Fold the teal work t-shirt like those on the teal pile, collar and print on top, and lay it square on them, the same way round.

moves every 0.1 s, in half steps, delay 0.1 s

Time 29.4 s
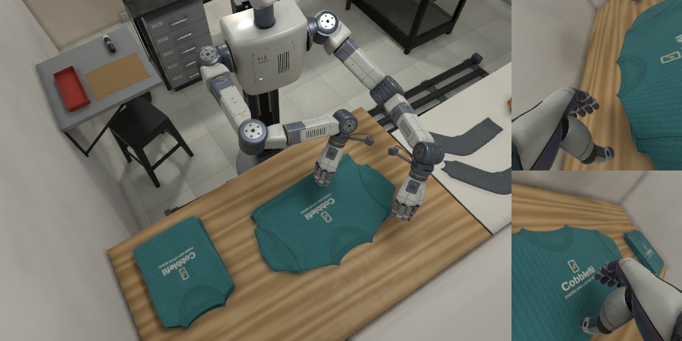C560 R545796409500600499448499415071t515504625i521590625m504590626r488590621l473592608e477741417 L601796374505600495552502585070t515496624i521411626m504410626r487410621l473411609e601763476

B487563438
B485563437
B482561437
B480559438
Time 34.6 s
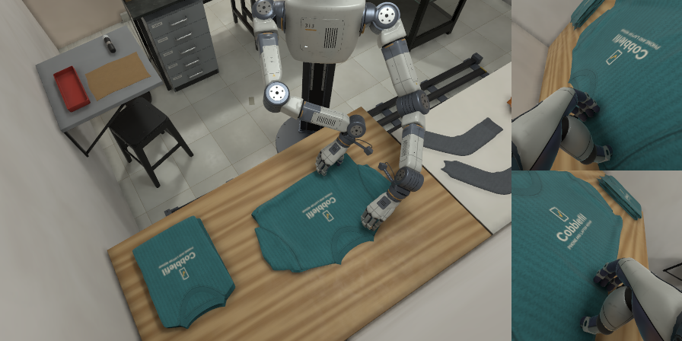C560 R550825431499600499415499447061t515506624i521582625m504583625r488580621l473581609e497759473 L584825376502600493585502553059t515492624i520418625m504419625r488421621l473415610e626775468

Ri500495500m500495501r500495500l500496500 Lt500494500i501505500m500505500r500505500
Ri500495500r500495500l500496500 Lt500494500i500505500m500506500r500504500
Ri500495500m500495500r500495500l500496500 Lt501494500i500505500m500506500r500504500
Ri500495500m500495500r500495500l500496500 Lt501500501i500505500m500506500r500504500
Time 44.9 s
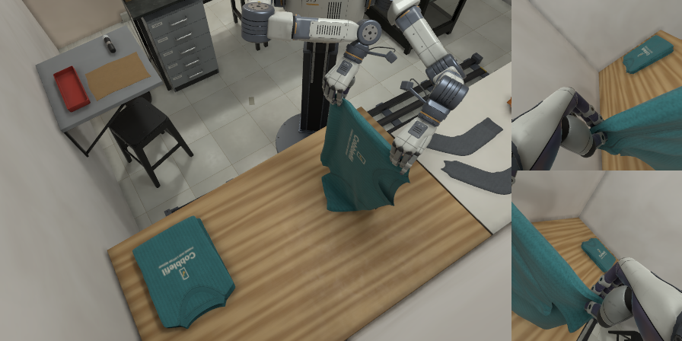C560 R547724437491599489435486425003t517528624i521546624m504546624r488547622l472549610e486673472 L581724382488598483571521568003t515471624i522453625m505453625r488453622l473416610e638729463

R494428513498492502500e491416541 L494426511497496506500
R492428513497492504500e493412548 L494428513497494506500
R494430513498492502500e495416552 L494432513499494504500
R494434513498492502500e494426554 L494434513499496504500
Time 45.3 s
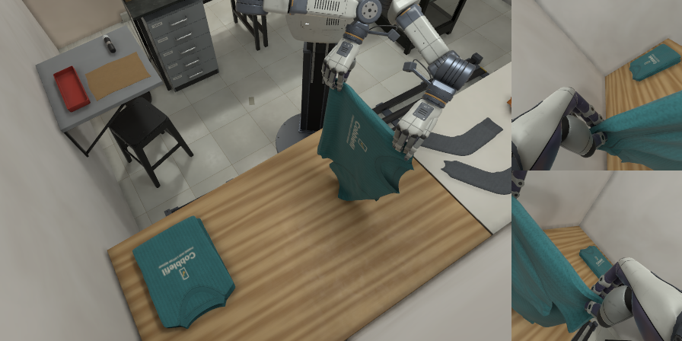C560 R545709440490599486439483422002t518529624i521547624m504546624r488547622l472549610e485657480 L580709384485597480567525570003t515471624i522453625m505453625r488453622l473416610e637723461

R492436513498492502500e492444545 L492436511497496504500
R492440513500494502500e488464532 L492440511497494504500
R494444511500494502500e490464533 L494444509497494504500
R494448511498494502500e493460537 L494448509497496504500
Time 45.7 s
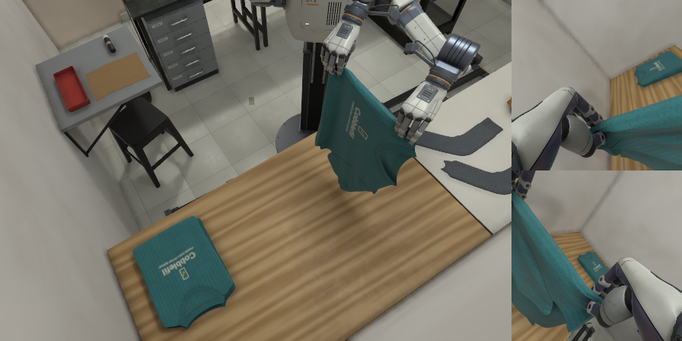C560 R544696442490598485444482419002t518529624i521547624m504546624r488547622l472549610e483645490 L578696386483596479564527572003t515471624i522453625m505453625r488453622l473416610e636716459

R494452513498494502500e492468533 L494452511497498504500
R494456513498494502500i497478488 L496456511499498504500m500512493
R494460509 L496460509499496504500
R495464507500496502500 L495466505
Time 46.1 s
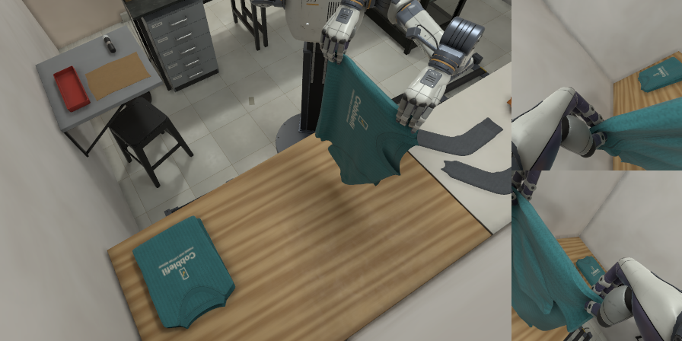C560 R543686445489598483447480417002t518529624i521547625m504546624r488547622l472549610e482639496 L577686389481595477562530572003t514471624i522453625m505453625r488453622l473416610e634711457

R497478504t502539481 L497480504
R500492502 L500492500
hold
hold
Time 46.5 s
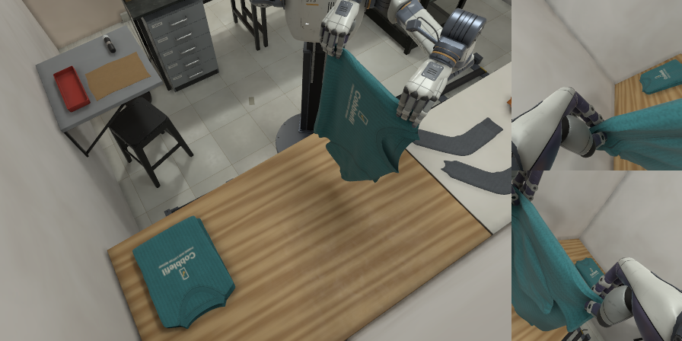C560 R542683445489598483448479417002t518529624i521547625m504546624r488547622l472549610e481637498 L577683389481595477561530573004t514471624i522453625m504453626r488453622l473416610e633708457

L500500500
hold
hold
hold
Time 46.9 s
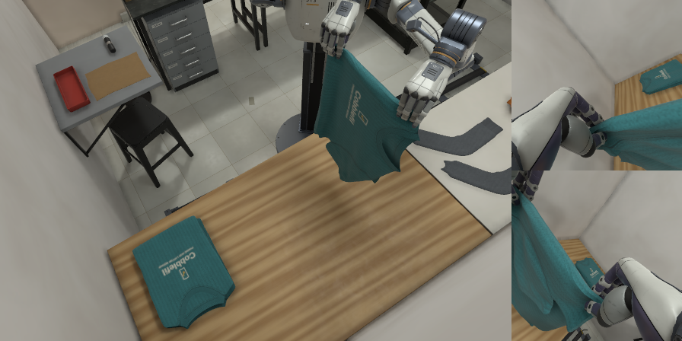C560 R542683445489598483448479417002t518529624i521547625m504546624r488547622l472549610e481637498 L577683389481595477561530573004t514471624i522453625m504453626r488453622l473416610e633708457

hold
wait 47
B500499500
B502496500
B507491500
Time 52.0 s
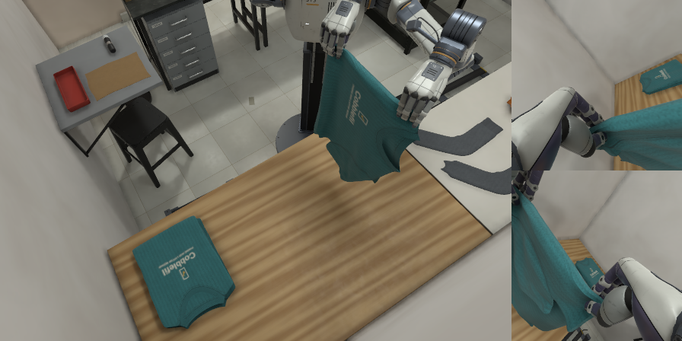C560 R542683445489598483448479417002t518529624i521547625m504546624r488547622l472549610e481637498 L577683389480595477561530573004t514471624i522453625m504453626r488453622l473416610e633708457

B512485500
B516479500
R491502494500500498500 B521473500
B525468500
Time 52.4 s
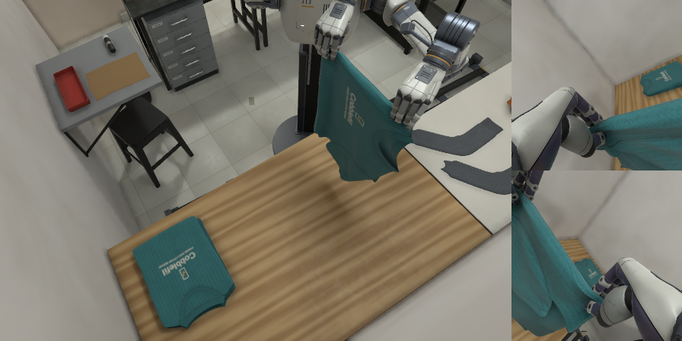C560 R537683442488598483449479417002t518529624i521547625m504546624r488547622l472549610e474637494 L571683386480595477561531573004t514471624i522453625m504453626r488453622l473416610e626708453

R496500499 B528462500
B531458501
B535455501
B538451500
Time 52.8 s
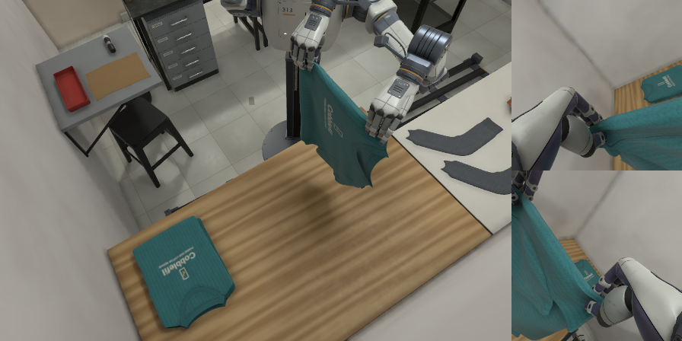C560 R519683433489598482448479417002t518529624i521547625m504546624r488547622l472549610e456637485 L553683377480595477561531573004t514471624i522453625m504453626r488453622l473416610e609708444

B539448500
B541446500
B543444500
B542444500
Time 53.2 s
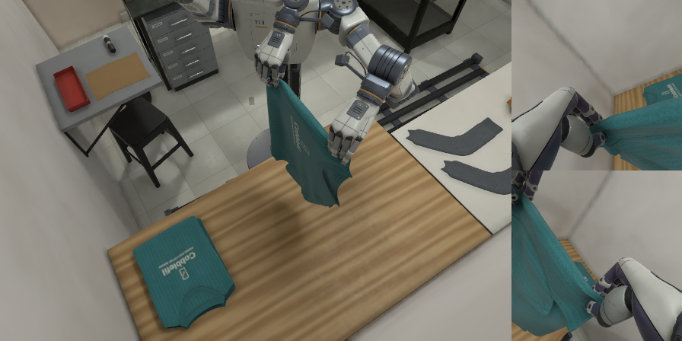C560 R494683419489598483448479417002t518529624i521547625m504546624r488547622l472549610e432637471 L528683363480595477561530573003t514471624i522453625m504453626r488453622l473416610e584708430

B543443500
B543444500
B543444501
B541446501
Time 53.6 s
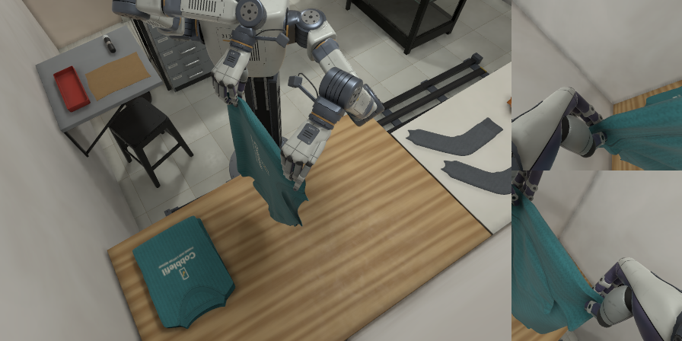C560 R466683404489598483448480417002t518529624i521547625m504546624r488547622l472549610e404637457 L501683348481595477561530573003t514471624i522453625m504453626r488453622l473416610e557708416

B540448500
B537452500
B534454500
B531458500
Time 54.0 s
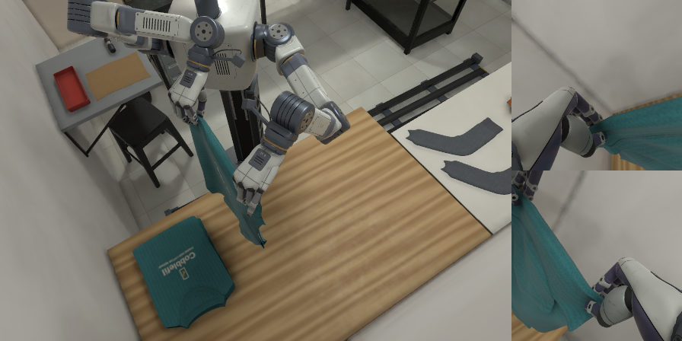C560 R441683390490598483448480417002t518529624i521547625m504546624r488547622l472549610e379637443 L475683334481595477561530573003t514471624i522453625m504453626r488453622l473416610e532708402

B528463500
B524469500
B520474500
B516478500
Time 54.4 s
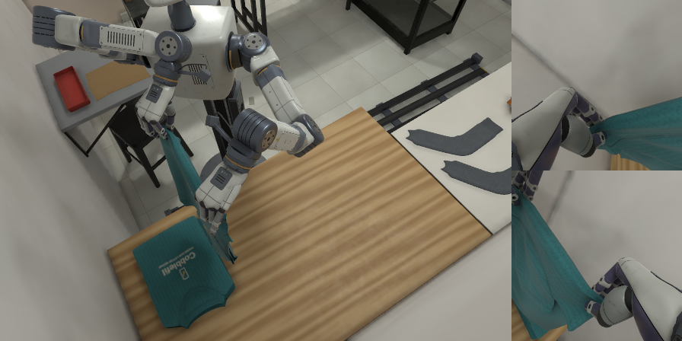C560 R422683381490598483448480417002t518529624i521547625m504546624r488547622l472549610e361637433 L457683325481595477561530573003t514471624i522453625m504453626r488453622l473416610e514708393

B512485500
B507491500
hold
hold
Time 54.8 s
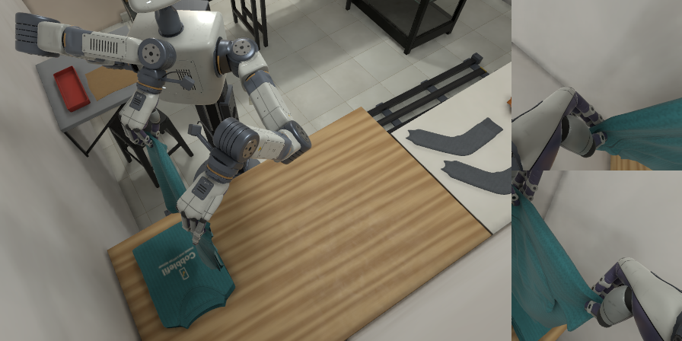C560 R415683376490598483449480417002t518529624i521547625m504546624r488547622l472549610e353637429 L449683320481595477561530573003t514471624i522453625m504453626r488453622l473416610e506708388

hold
hold
hold
hold
